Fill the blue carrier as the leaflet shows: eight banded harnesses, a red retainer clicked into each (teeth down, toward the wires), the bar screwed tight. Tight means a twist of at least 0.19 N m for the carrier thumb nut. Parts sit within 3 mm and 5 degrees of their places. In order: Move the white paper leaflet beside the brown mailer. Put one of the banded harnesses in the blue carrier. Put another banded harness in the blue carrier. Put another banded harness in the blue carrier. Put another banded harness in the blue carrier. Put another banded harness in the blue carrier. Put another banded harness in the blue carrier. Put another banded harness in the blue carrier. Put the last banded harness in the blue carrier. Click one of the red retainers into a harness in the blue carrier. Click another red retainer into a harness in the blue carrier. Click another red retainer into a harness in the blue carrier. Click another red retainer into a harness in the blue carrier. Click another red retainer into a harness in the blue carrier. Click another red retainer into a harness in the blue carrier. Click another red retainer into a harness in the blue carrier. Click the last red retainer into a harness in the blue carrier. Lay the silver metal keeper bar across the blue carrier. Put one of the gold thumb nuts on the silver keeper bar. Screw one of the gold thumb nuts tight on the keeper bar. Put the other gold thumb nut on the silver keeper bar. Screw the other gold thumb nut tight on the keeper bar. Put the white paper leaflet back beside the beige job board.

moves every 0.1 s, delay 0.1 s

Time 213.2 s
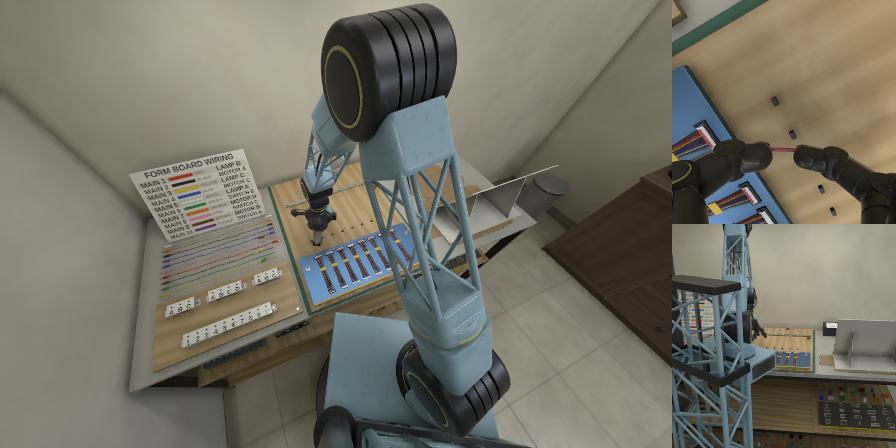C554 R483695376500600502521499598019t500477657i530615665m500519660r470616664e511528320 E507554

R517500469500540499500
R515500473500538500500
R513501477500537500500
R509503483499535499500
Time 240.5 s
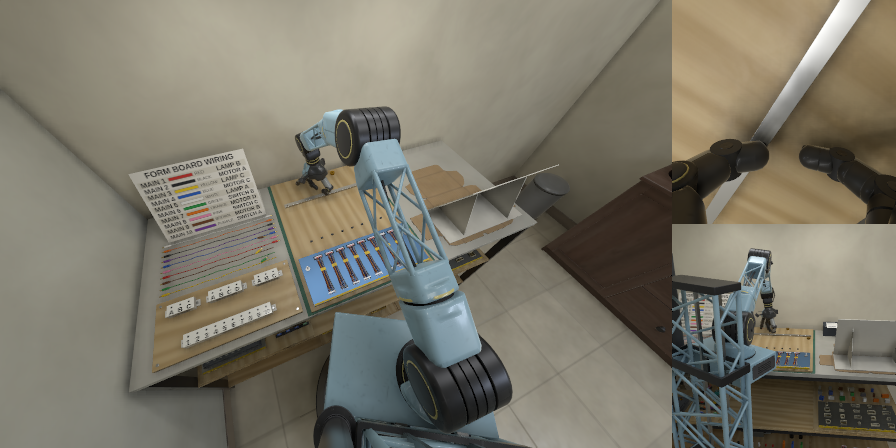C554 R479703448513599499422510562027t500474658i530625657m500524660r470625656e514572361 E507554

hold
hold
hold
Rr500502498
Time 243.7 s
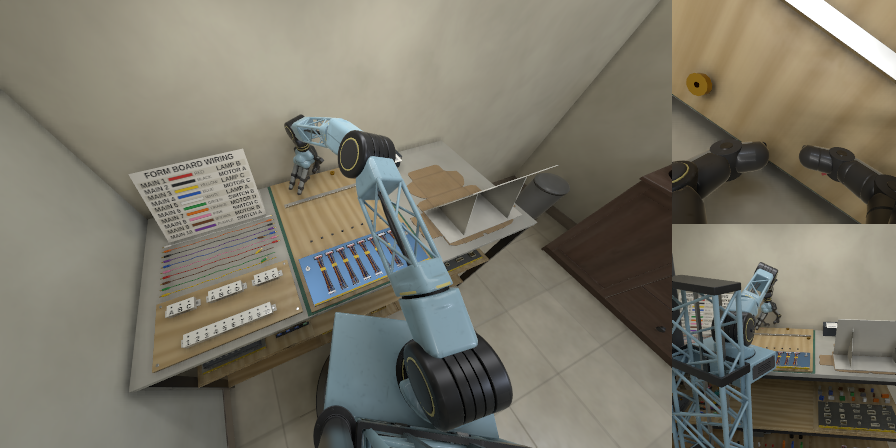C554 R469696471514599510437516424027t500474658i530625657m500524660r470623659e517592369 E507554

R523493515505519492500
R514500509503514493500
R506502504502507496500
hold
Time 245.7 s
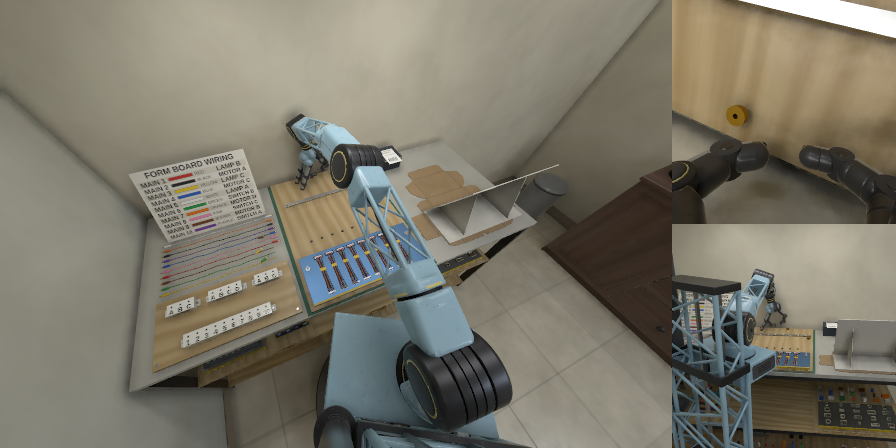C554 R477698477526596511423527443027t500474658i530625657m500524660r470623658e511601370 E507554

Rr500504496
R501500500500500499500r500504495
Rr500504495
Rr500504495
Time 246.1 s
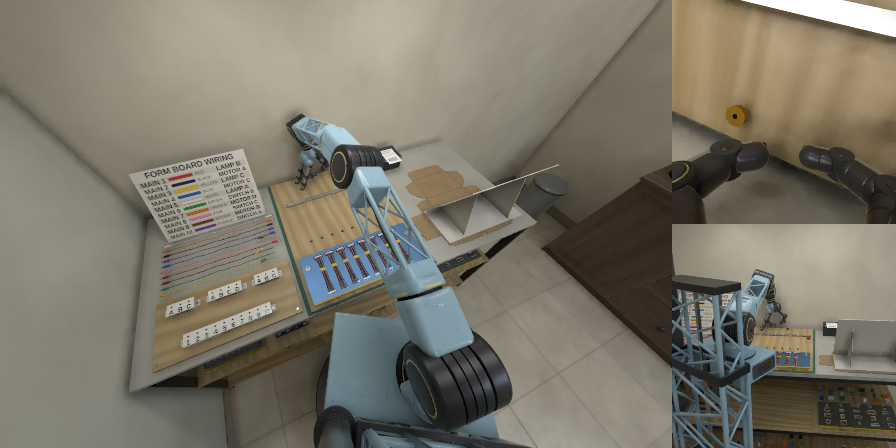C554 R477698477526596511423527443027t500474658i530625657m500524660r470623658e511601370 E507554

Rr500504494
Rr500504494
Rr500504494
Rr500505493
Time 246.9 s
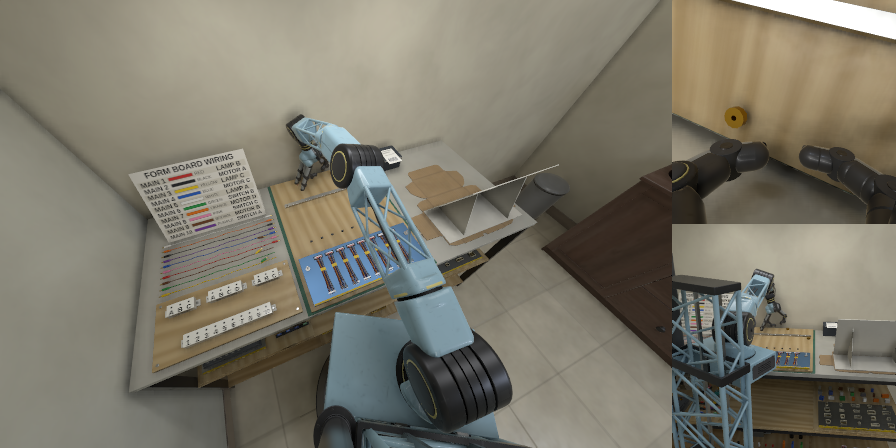C554 R477698476526596511423527443027t500474658i530625657m500524660r470626656e511601370 E507554

R505500487r500505492
R504499489r500506491
R502499493r500507491
R501498497r500505493
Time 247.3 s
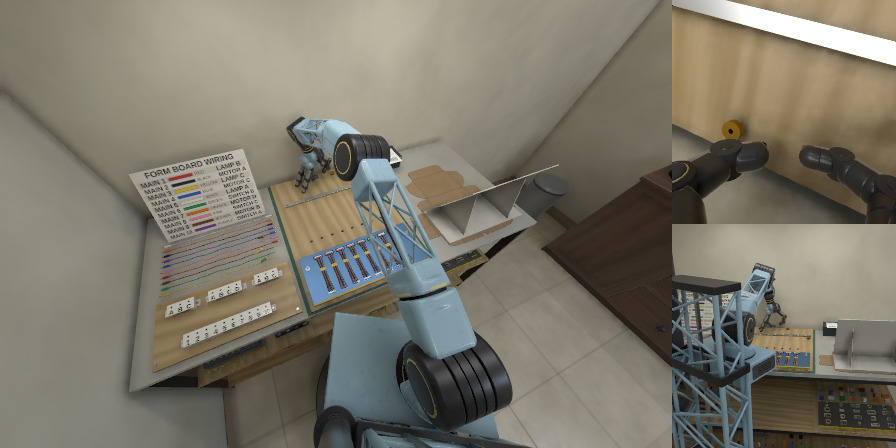C554 R478698472526596511423528443027t500474658i530625657m500524660r470627654e513593369 E507554

R500496499r500499500
R500492500r500497503
R500492500
R500495500r500501499
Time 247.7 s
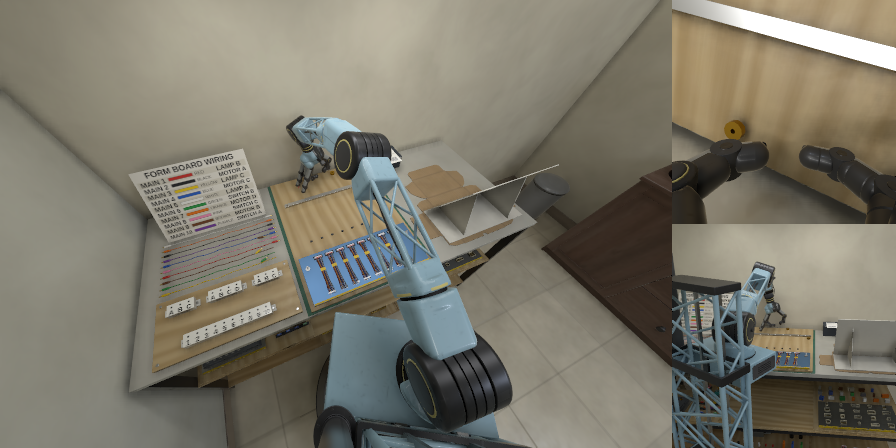C554 R479696471526596511423528443027t500474658i530625657m500524660r470623658e514591368 E507554

Rr500503497
R500499500r500503497
hold
hold
hold
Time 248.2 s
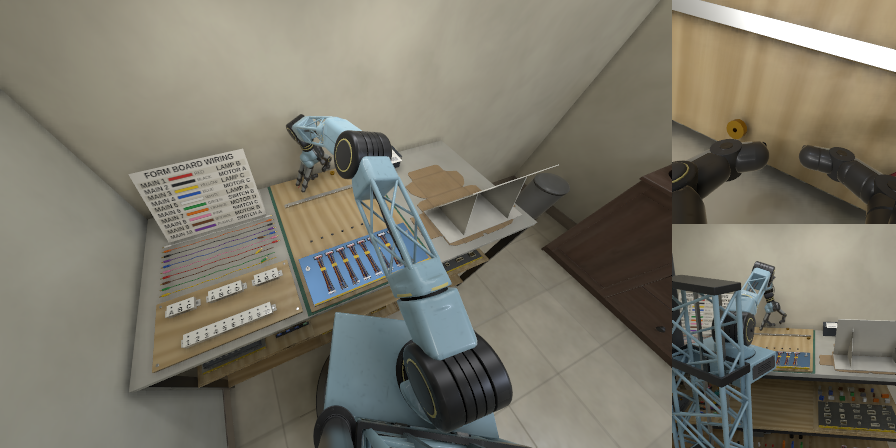C554 R479695471526596511423528443027t500474658i530625657m500524660r470623659e514590368 E507554

R495501498499493502500
R489502495497486505500
R479503490496480507500
R470505486495478508500
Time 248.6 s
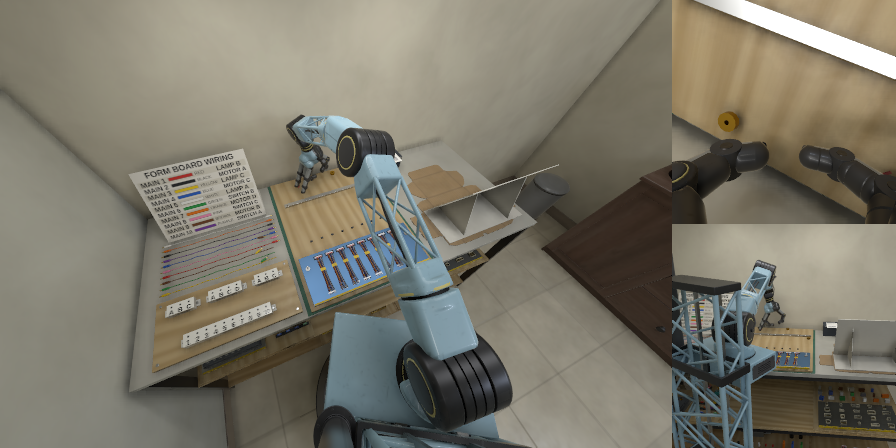C554 R476696470521597511429523433027t500474658i530625657m500524660r470623659e515589368 E507554

R459508482495477508500
R455509481494477507500
R457511482493477507500
R464513485493477506500
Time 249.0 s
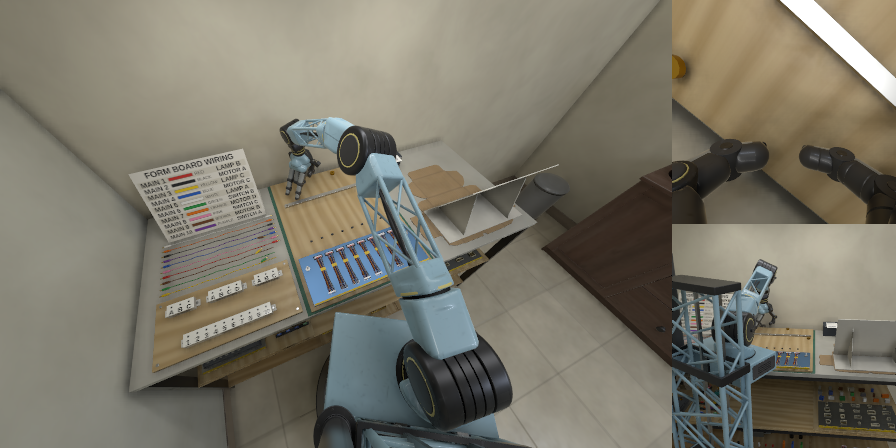C554 R459699463508599508453511412027t500474658i530625657m500524660r470623659e516589368 E507554

R478513492493479506500
R489513496494482505500
R498508500496490503500
hold
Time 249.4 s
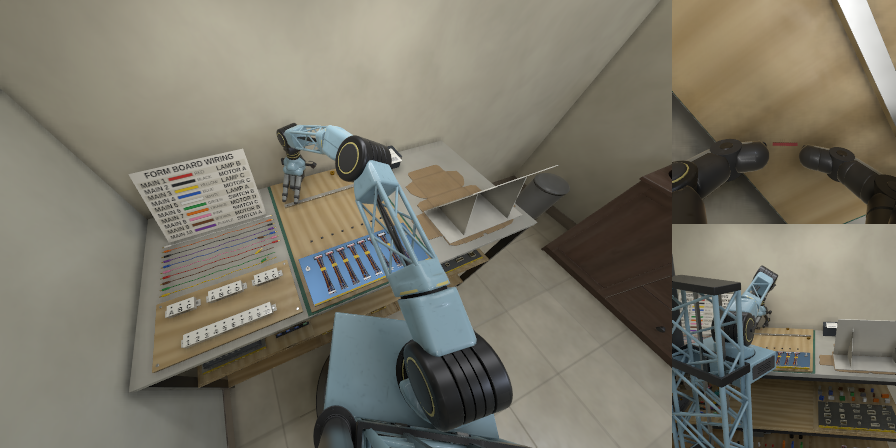C554 R451705459500600500478500402027t500474658i530625657m500524660r470623659e516597370 E507554

hold
R501500500500500500500
hold
hold
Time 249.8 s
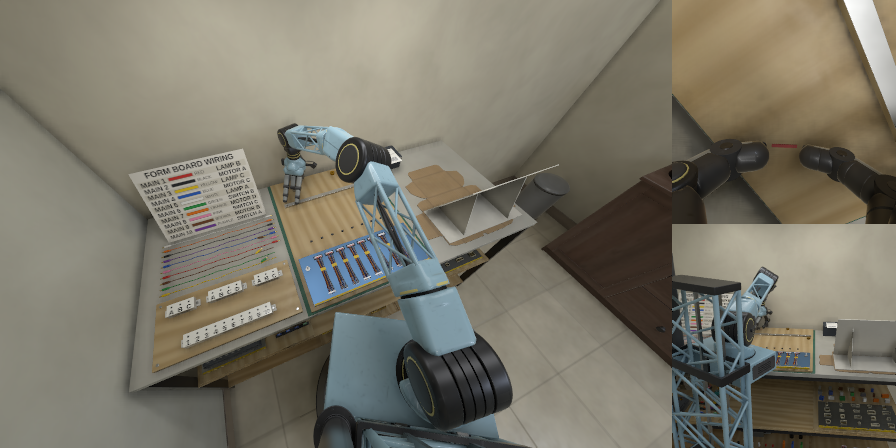C554 R451705460500600499479499402027t500474658i530625657m500524660r470623659e516599371 E507554

R500501499
R500503499500499500500
R500505499
R500505499
hold
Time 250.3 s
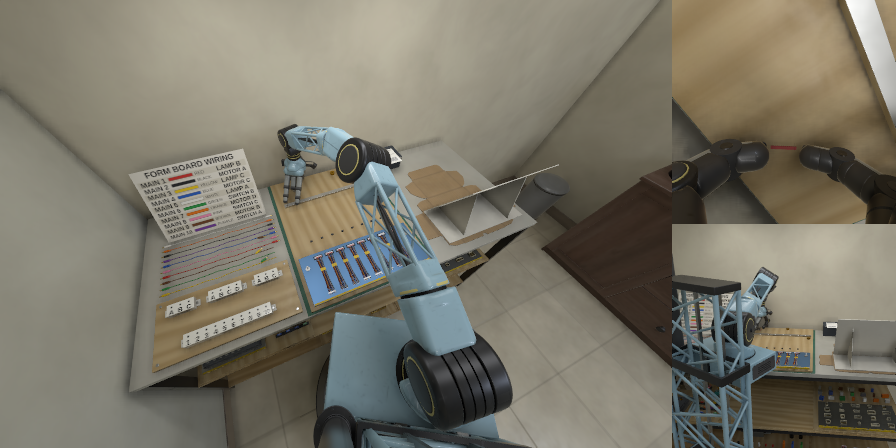C554 R451706459500600499480499402027t500474658i530626656m500524660r470623659e516599371 E507554

hold
Rt500501500m500499500r500502498
Rt500504500m500495500
hold
Rt500504500m500495500
Rt500500501m500500501
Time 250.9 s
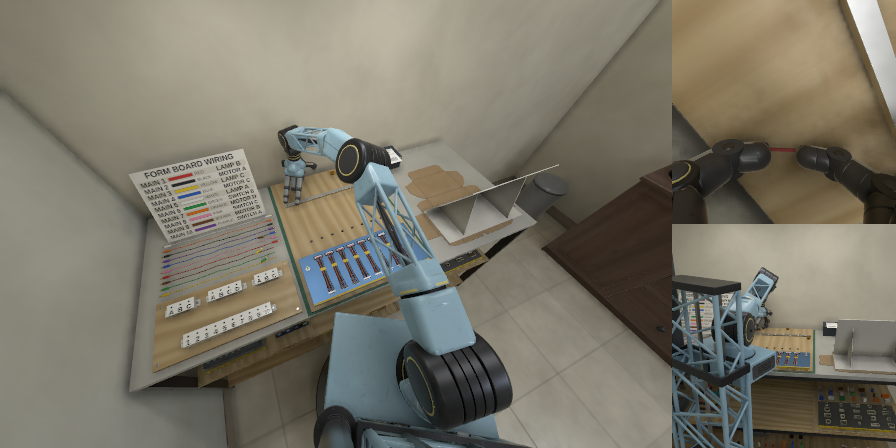C554 R451706459500600499481499402021t500477657i530627655m500521660r470622660e516600371 E507554

Rt500499500i500496504m500499500r500501499
Rt500500499i500494505m500498499r500499500
hold
Rt500501500i500494505r500500499
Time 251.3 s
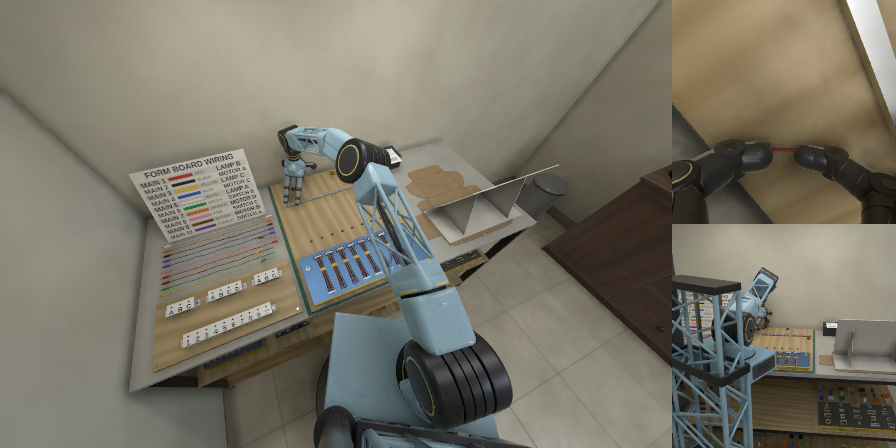C554 R451706459500600499481499402019t500477657i530626655m500519660r470620661e516600371 E507554

R500501501i500493506
Rr500502498
R500499501i500493506
R500497501i500493506
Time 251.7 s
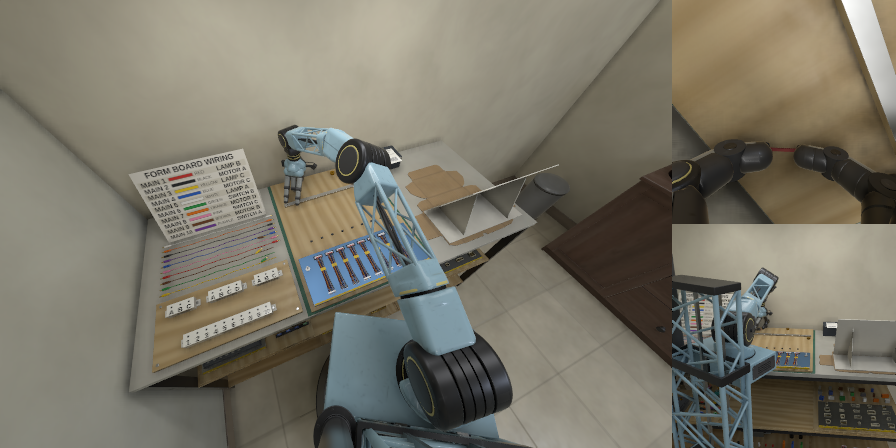C554 R451706459500600498481498402019t500477658i530624658m500519660r470617664e516600371 E507554

R501493501i500493506
R502489500
R504481498501504500500
R509477493501507500500
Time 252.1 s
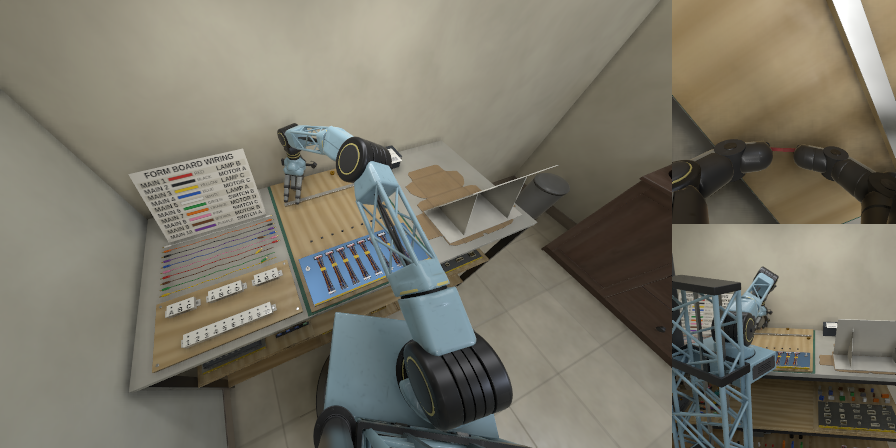C554 R451704459500600499480499402019t500477658i530618662m500519660r470614666e516598371 E507554

R521480483500509500500e526461495
R534489473500509500500e537454493
R543495467499510500500
R545497463499511500500
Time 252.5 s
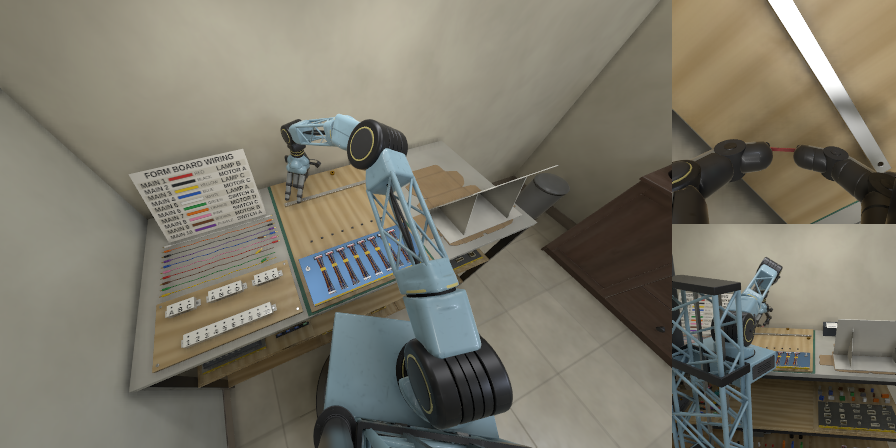C554 R458697453500600500469500405019t500477658i530616664m500519660r470614666e525584369 E507554

R546498462499512500500
R547499462499513500500
R548499463499513500500
R547500462498513500500
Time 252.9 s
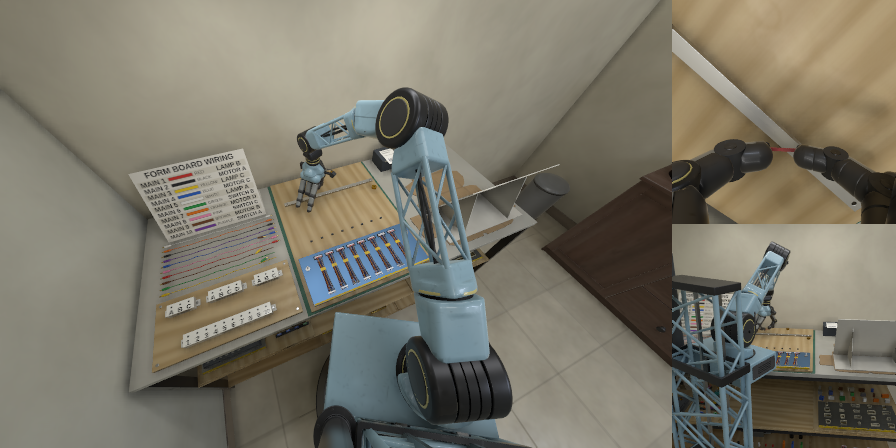C554 R477696438500600501454501411019t500477658i530616664m500519660r470614666e539564362 E507554

R547500462498513500500
R547499463498513500500
R547499463499513500500
R547499463499513500500
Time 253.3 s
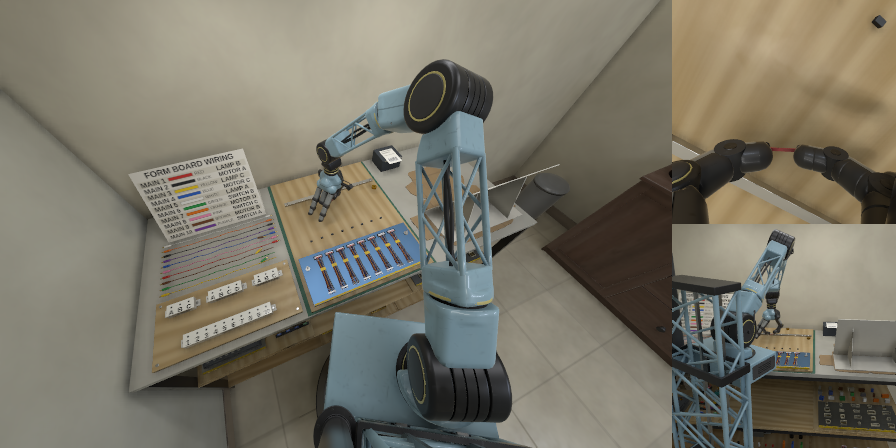C554 R495696423499600500439500421019t500477658i530616664m500519660r470614666e549551353 E507554

R547500463499514500500
R547499463499514500500
R546499462499513500500
R547499463499512500500
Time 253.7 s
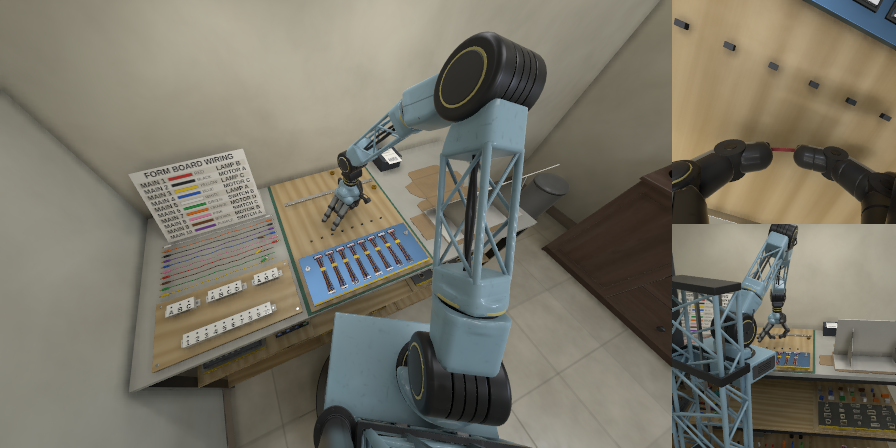C554 R514696408499600500425499434019t500477658i530616664m500519660r470614666e557539343 E507554

R547500463499512500500
R547500463499512500500
R544500465499511500500
R540500468499511500500
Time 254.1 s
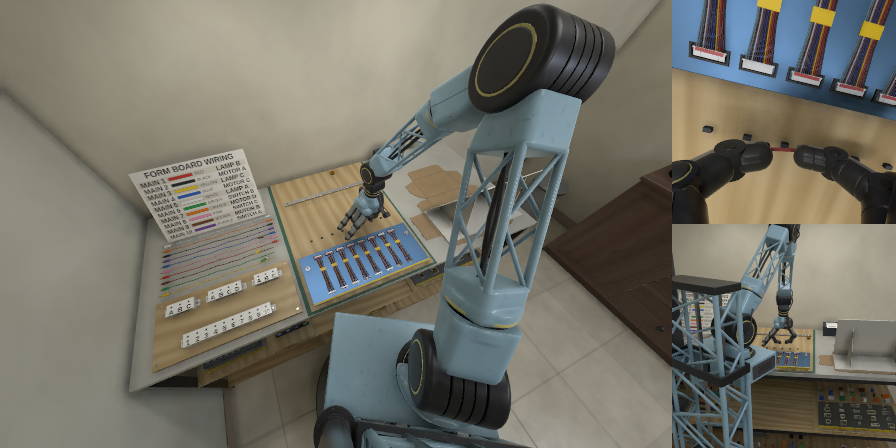C554 R533696392498600500414499448019t500477658i530616664m500519660r470614666e564531333 E507554

R531503476499510500500
R520504484499509499500
R509504492499506499500
R503502497
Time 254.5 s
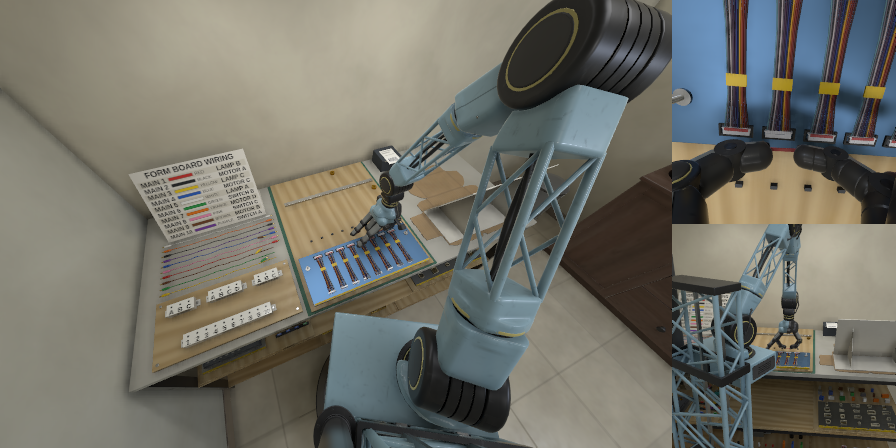C554 R545696382498600500408498461019t500477658i530616664m500519660r470614666e569527328 E507554

hold
R500500500500500500500
hold
hold
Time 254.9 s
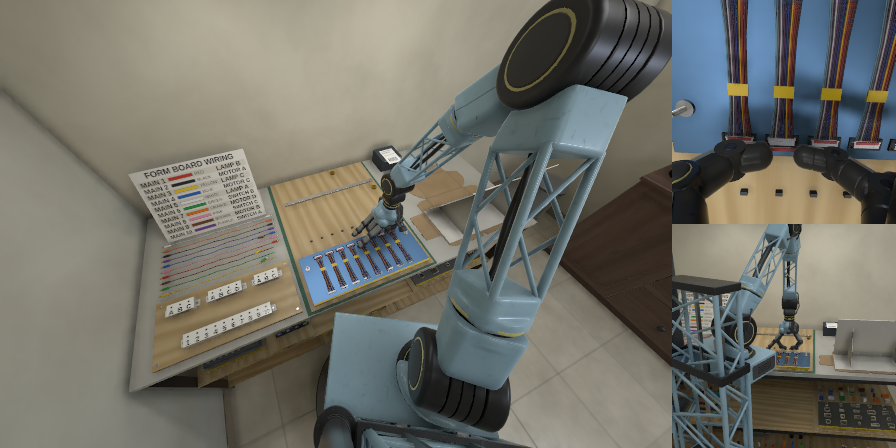C554 R546697381499600500407499463019t500477658i530616664m500519660r470614666e569527327 E507554

R501504500
R501508501
R501510501
R501510500
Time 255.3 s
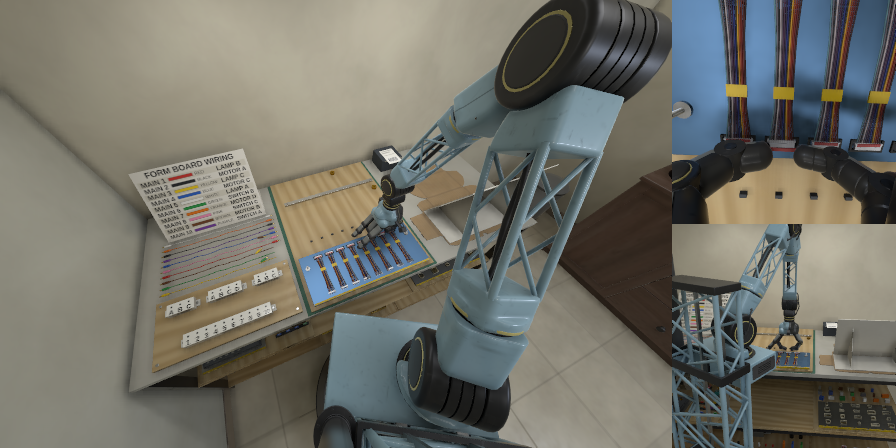C554 R546698381499600500407499463019t500477658i530616664m500519660r470614666e568528329 E507554

hold
hold
R500500500
R500500500
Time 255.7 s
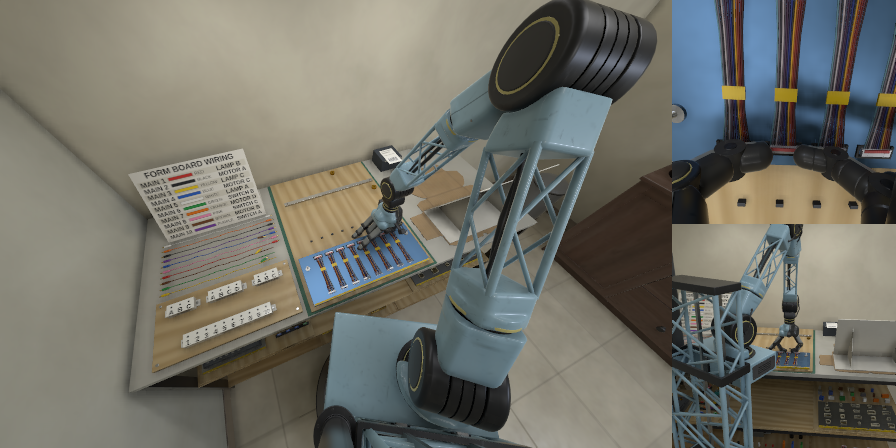C554 R547701381499600500407499463019t500477658i530616664m500519660r470614666e568529331 E507554

hold
hold
R501500500
R502500500
hold
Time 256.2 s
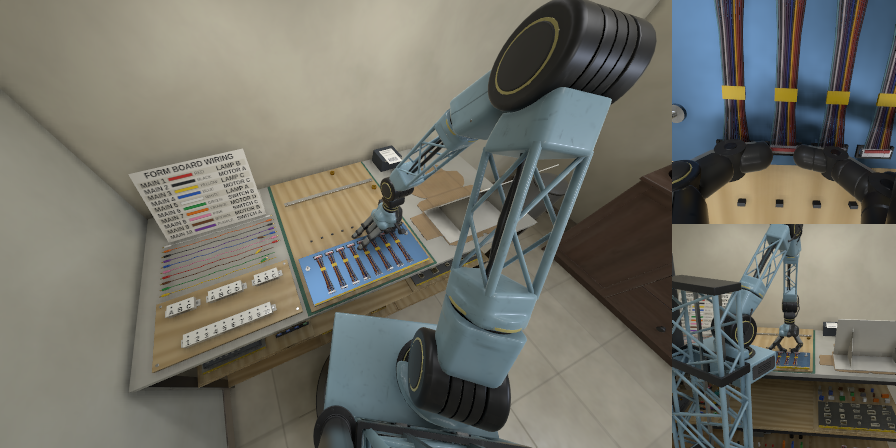C554 R547701381499600500407499463019t500477658i530616664m500519660r470614666e568530331 E507554

hold
Rm500498500
hold
hold
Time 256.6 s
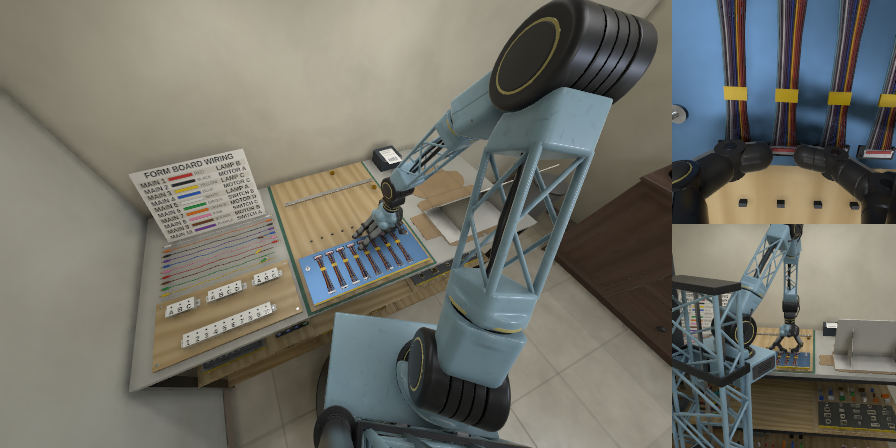C554 R547701381499600500407499463019t500477658i530616664m500519660r470614666e569530331 E507554

Rm500499500r500503498
Rt500499500m500500499r500501500
Rm500501499
hold
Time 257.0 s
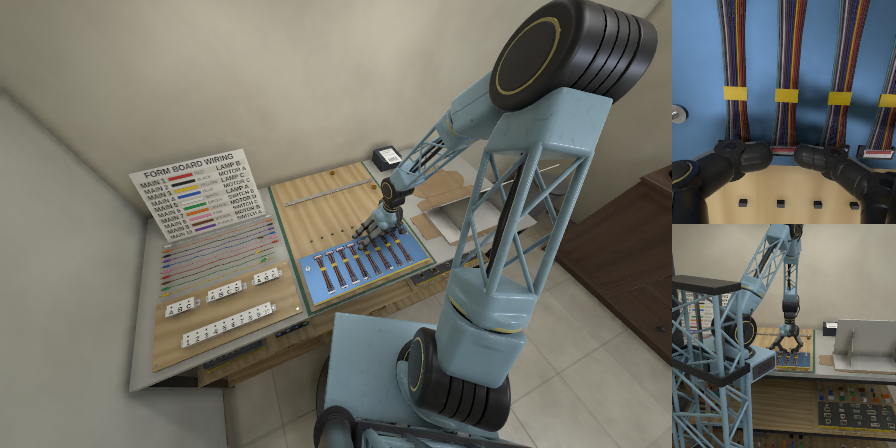C554 R547701381499600500407499463019t500477658i530616664m500519660r470615666e569530331 E507554

Rt500498500m500502500r500498502
Rt500497500i500502498m500504500r500501500
Ri500505496r500506495
Ri500506495r500508493
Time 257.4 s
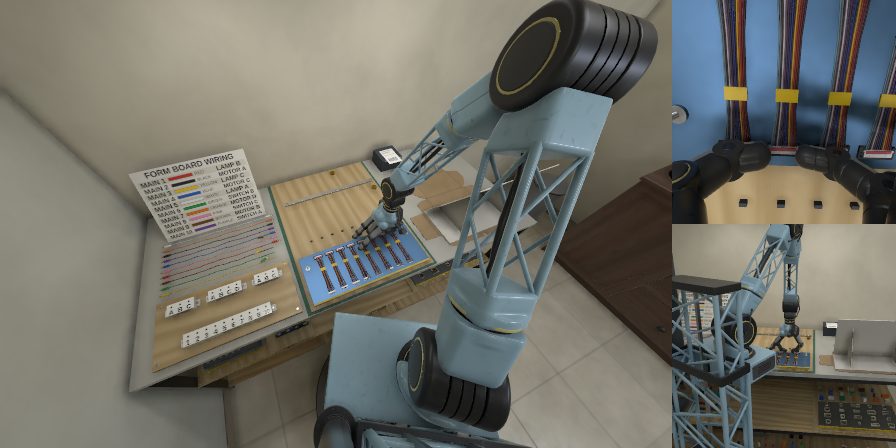C554 R547701381499600500407499463023t500475658i530616664m500521660r470614666e569530331 E507554

Ri500505495r500505496
Ri500504497r500505496
R500499500r500505496
R500498500r500505495
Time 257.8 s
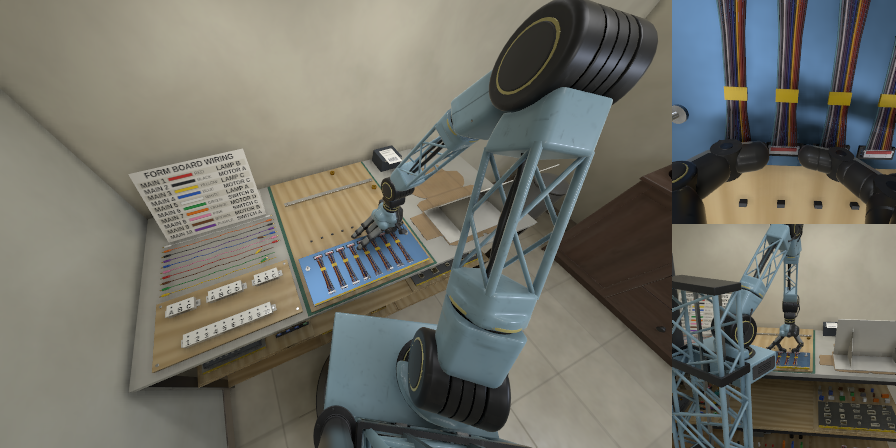C554 R547701381499600500407499463026t500474658i530623658m500524660r470619662e569530331 E507554

R496497498499500502500r500505496
R489496496498500504500
R484497494498500506500
R483498494498500506500r500504496
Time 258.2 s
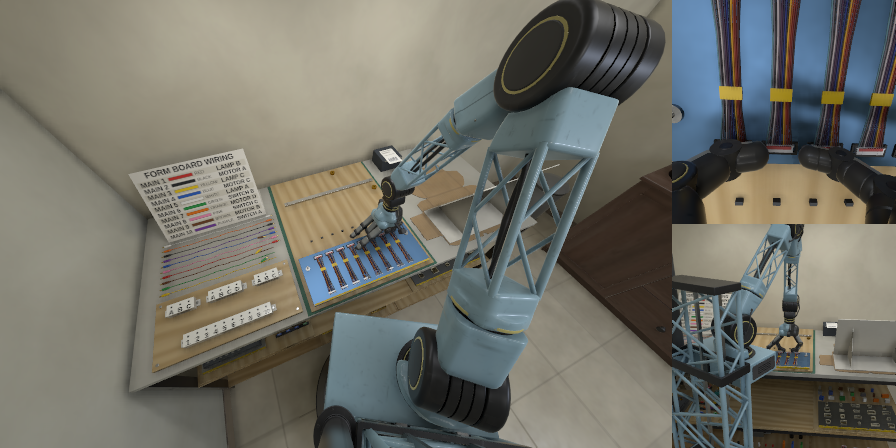C554 R545700381496600498407496463027t500474658i530624657m500524660r470621660e570529330 E507554

R488500495
R494502498499500502500
R498504499r500504496
R500506500
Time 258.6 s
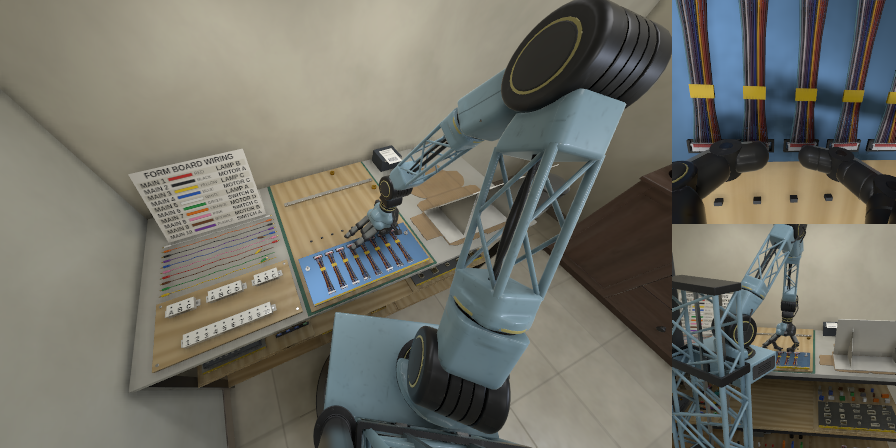C554 R540700379491600497407490463027t500474658i530624657m500524660r470622660e573530330 E507554

R501506500
R500506499
R499508499
R499509499t500498502
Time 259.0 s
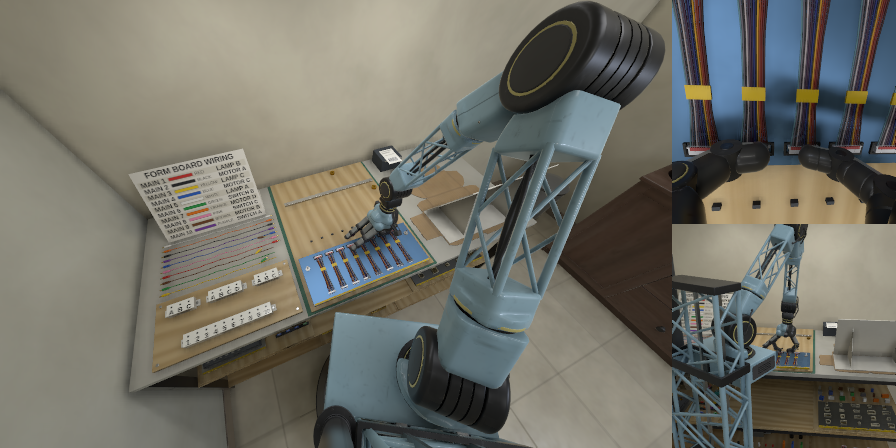C554 R540701379491600497407490463025t500475656i530624657m500524660r470622660e573531332 E507554

R499509499t500498503
Rt500497505
hold
Rt500496507m500501501
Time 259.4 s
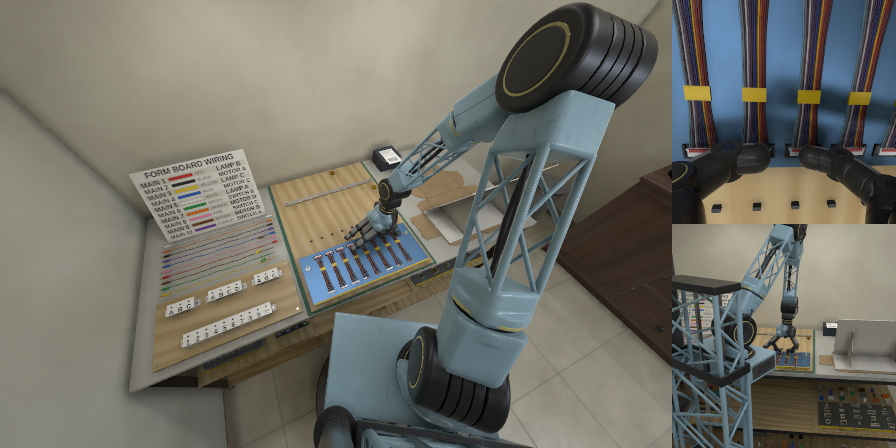C554 R540702379492600497407491463025t500476654i530624657m500524659r470622660e572531332 E507554

Rt500495507
Rt500495508
R498503499t500494508
R498498499
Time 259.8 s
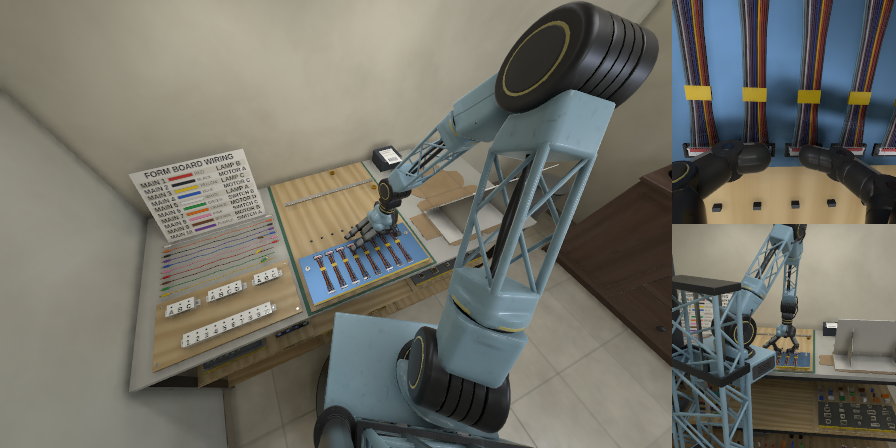C554 R540702379492600497407492463025t500476655i530624657m500524660r470622660e572531332 E507554

R499494499t500493507
R500491500
R501484500t500496502
R500478500t500501498
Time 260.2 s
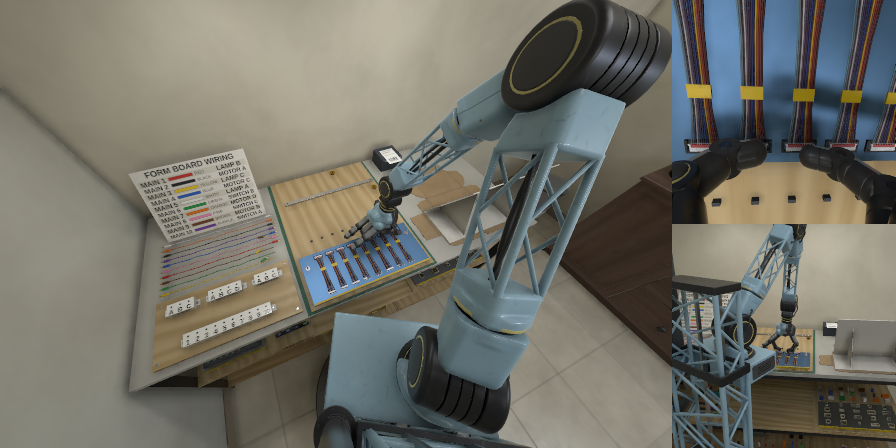C554 R540699379491600497407491463030t500471663i530624657m500524660r470622660e573530329 E507554

R501477500t500503496
R500482500t500504496
R500490501t500503497
hold
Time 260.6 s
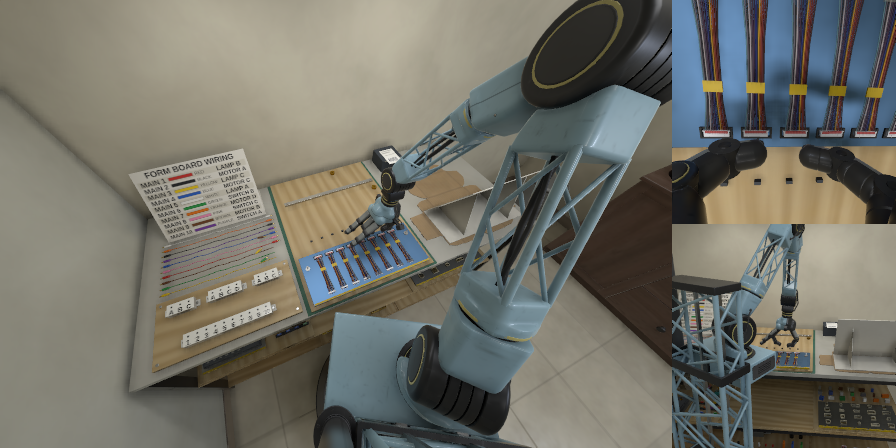C554 R540691379491600497407490463029t500472660i530624657m500524660r470622660e574525323 E507554

hold
hold
hold
Rt500497502i500499501m500502502r500503497
Rt500485513i500491507m500516513r500496503
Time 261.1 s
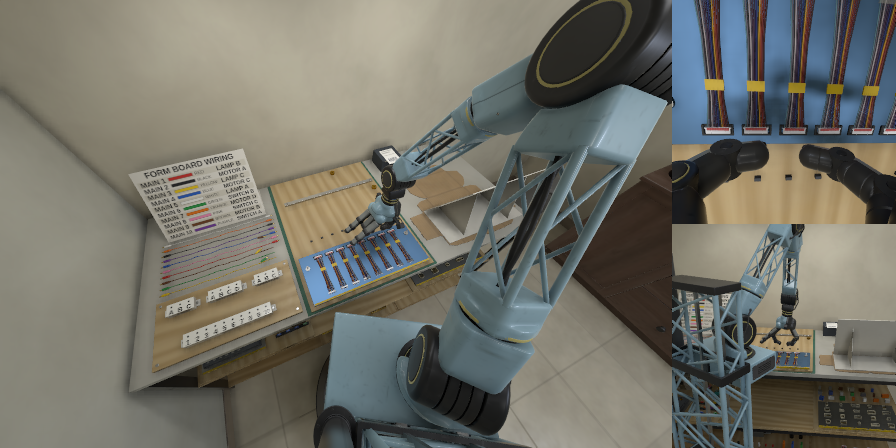C554 R540690379490599496408490463027t500474658i530624657m500524660r470622660e575525323 E507554

Rt500460521i500481514m500540520r500487510
Rt500445516i500472517m500550515r500479514
Rt500452505i500476513m500543504r500482510
Rt500471497i500484507
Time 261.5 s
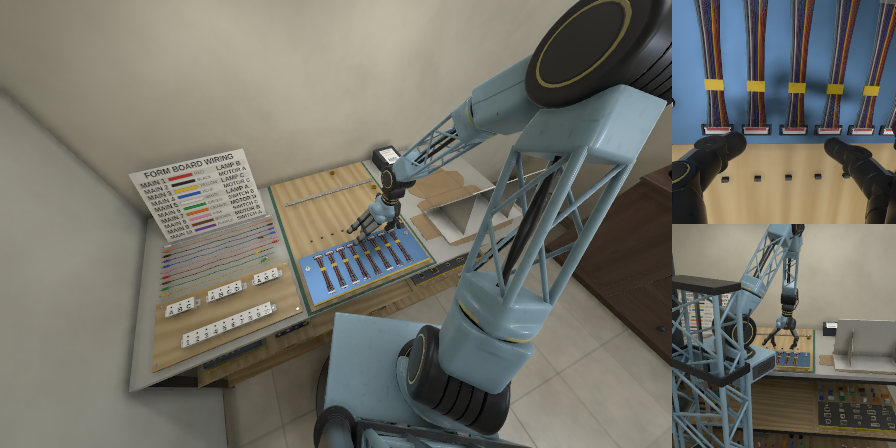C554 R540690379490599496408490463100t500439679i530606671m500562681r470606672e575525323 E507554

Rt500486496i500493503m500513498
Rm500508499r500504497
Rr500505497
R498500502500504500500t500501500i500495501m500496500r500497498
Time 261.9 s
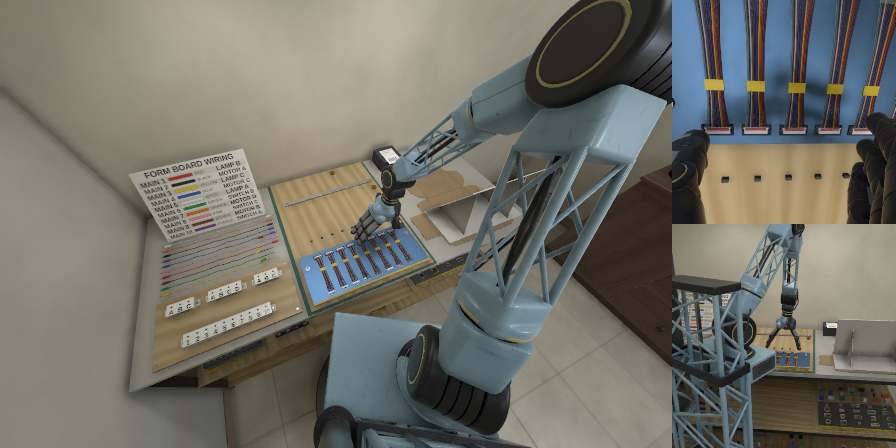C554 R540690379490599496408490463152t500409677i530591678m500589679r470590680e575525323 E507554

R494500508500511499500t500506500i500492500m500491500r500494498
R487501518500518499500t500509500i500490500m500489500r500491498
R479501529500522499500t500510499i500490499m500491499r500494497
R472502538500524499500t500509499i500490499m500491499r500493498
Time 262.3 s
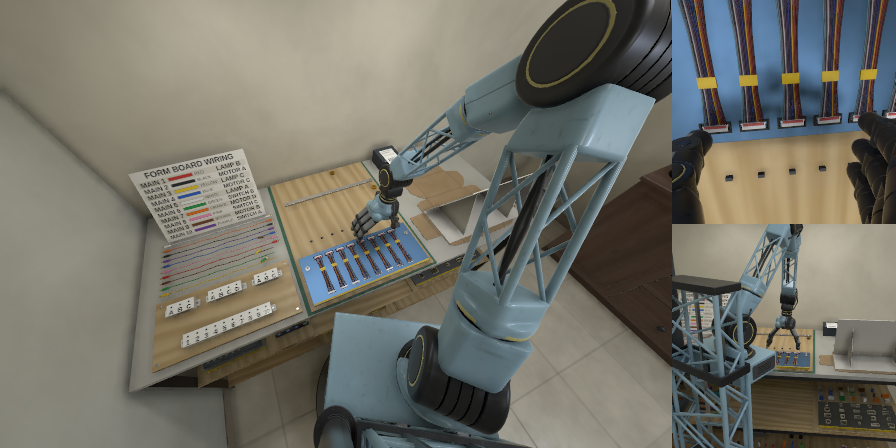C554 R537690382491600498403491476143t500415677i530582679m500581679r470582679e571525325 E507554

R468502544501525498500t500508499i500490499m500490499r500492499
R465502547501526498500t500507500i500490500m500490500r500491500
R465501548500527498500t500507500i500490500m500490500r500490500
R465501549500528498500t500507500i500490500m500489500r500489500
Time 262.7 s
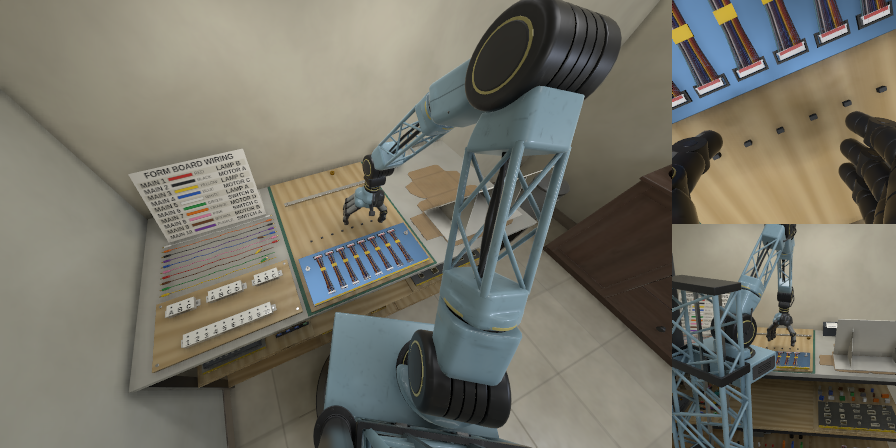C554 R526691399493600500401493511121t500425676i530569678m500569678r470572678e559530333 E507554

R465502548500528498500t500508500i500489500m500489500r500489500
R465502548500528498500t500508499i500489500m500489500r500489500
R465502548500528498500t500509499i500489500m500489500r500489500
R465502549500527498500t500509500i500489500m500489500r500489500
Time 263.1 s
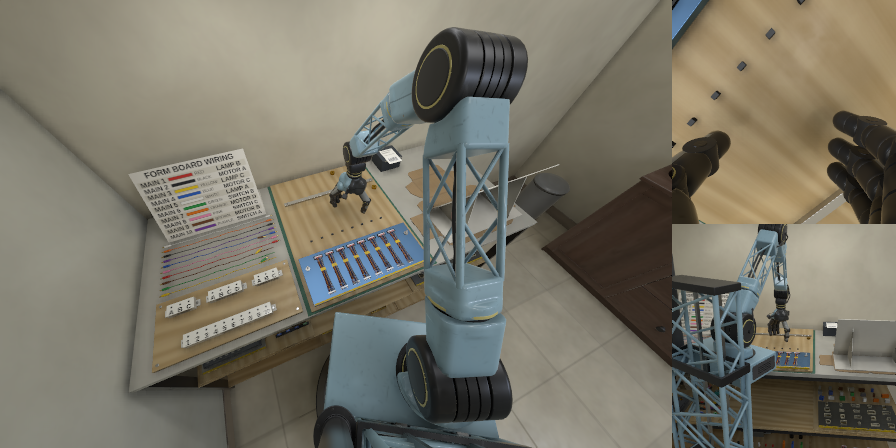C554 R512692419496600501413496548099t500433676i530555678m500555678r470558678e543539343 E507554

R465502548500526499500t500510500i500489500m500489500r500489500
R467502547500525499500t500510500i500488500m500488500r500488500
R470502543500524499500t500510500i500488500m500488500r500488500
R475502535500523499500t500510500i500489500m500488500r500488500
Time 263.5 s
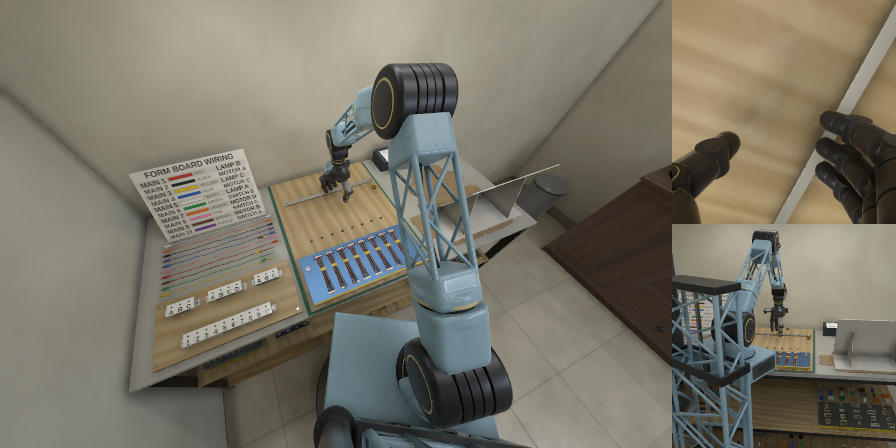C554 R498693438499600501436499577074t500444676i530542678m500542678r470545678e529551351 E507554

R483501525500521500500t500511500i500489500m500489500r500489500
R491500514500516500500t500512500i500489500m500489500r500489500
Rt500512500i500489500m500489500r500489500
R499500501t500512500i500489500m500488500r500488500
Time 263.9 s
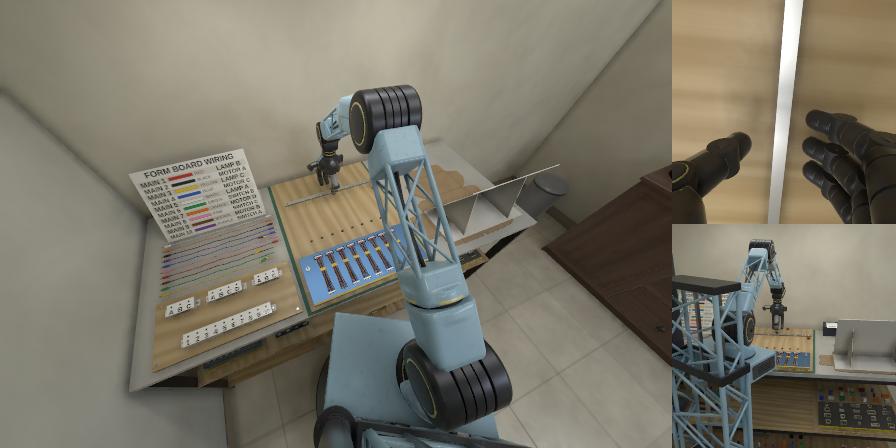C554 R490693449500600500461500592048t500456676i530528678m500528678r470531678e520561356 E507554

Rt500512500i500489500m500489500r500488500
Rt500512500i500496500m500495500r500489500
Rt500512500i500495500m500496500r500495500
Rt500512500r500496500
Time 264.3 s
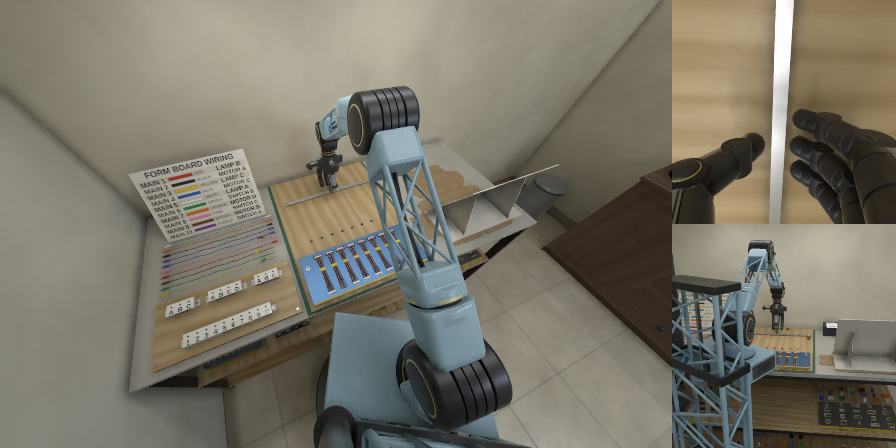C554 R490693449500600500463500593022t500470676i530516678m500515678r470517678e520561356 E507554

Ri500501500m500499500r500499500
Rt500505498i500497499m500496499r500496499
Rt500501500i500499500m500499500r500499500
Rt500503500
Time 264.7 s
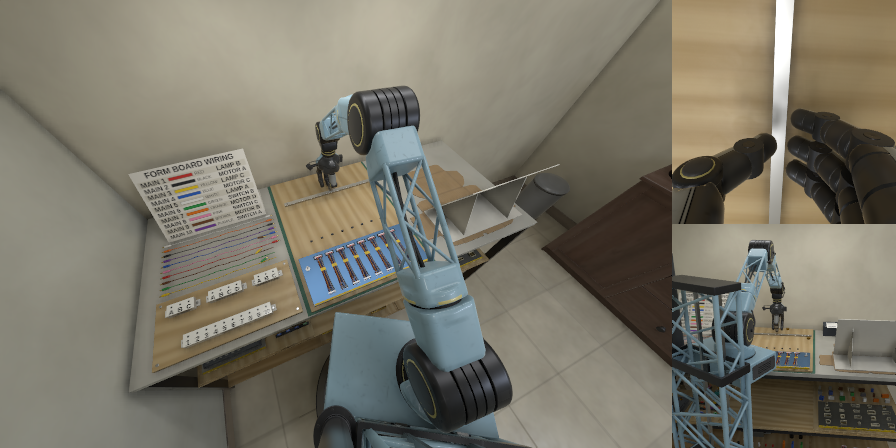C554 R490693449500600500463500593008t500481675i530514678m500512678r470512678e520561356 E507554

Rt500504499i500499499m500498499r500498499
Rt500511496i500495498m500494498r500494498
Rt500501500i500500501m500501500r500501500
Rt500501500i500500501m500501500r500501500
Rt500504498i500498499m500498499r500499499
